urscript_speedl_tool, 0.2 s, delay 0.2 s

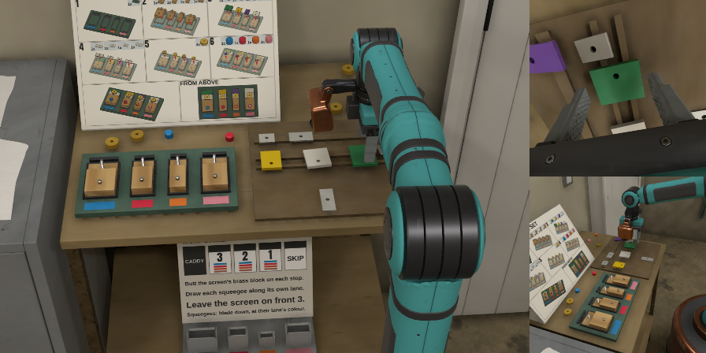R 195 1160 1317, -1 100 0, 8 0 -100, 66. Camera 1211, 0 69 73, 100 1 0

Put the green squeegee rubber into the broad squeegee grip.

speedl(in_tool([-0.002, 0.001, 0.034, 0.00, 0.00, 0.00]), a=5)
rq_move(102)
